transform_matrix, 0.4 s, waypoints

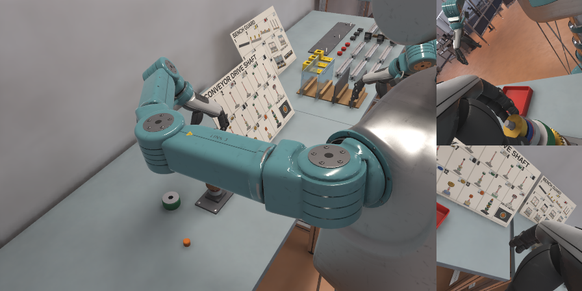R 404 -339 213, 0 0 -100, 100 0 0, 96, tips 15 -12 123, 21 106 124, 4 106 125. L 530 161 241, 0 0 -100, 37 93 0, 30, tips 16 -23 124, 24 -68 125, 6 -69 125. Base. Camera -194 554 844, 69 -39 -61, -54 -84 -6
right matrix: 0.000 1.000 -0.001 0.404 1.000 0.000 -0.001 -0.339 -0.001 -0.001 -1.000 0.213; gripper: 0.096; thumb: 0.015 -0.012 0.123; index: 0.021 0.106 0.124; middle: 0.004 0.106 0.125
left matrix: -0.928 0.372 0.000 0.530 0.372 0.928 0.000 0.161 0.000 0.000 -1.000 0.241; gripper: 0.030; thumb: 0.016 -0.023 0.124; index: 0.024 -0.068 0.125; middle: 0.006 -0.069 0.125
base: 0.000 0.000 0.000

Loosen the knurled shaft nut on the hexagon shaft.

right matrix: 0.000 1.000 -0.001 0.404 1.000 0.000 0.000 -0.338 0.000 -0.001 -1.000 0.213
left matrix: -0.999 0.035 0.004 0.531 0.035 0.999 0.012 0.162 -0.004 0.012 -1.000 0.240; gripper: 0.011; thumb: 0.018 -0.051 0.115; index: 0.022 -0.054 0.122; middle: 0.006 -0.057 0.120
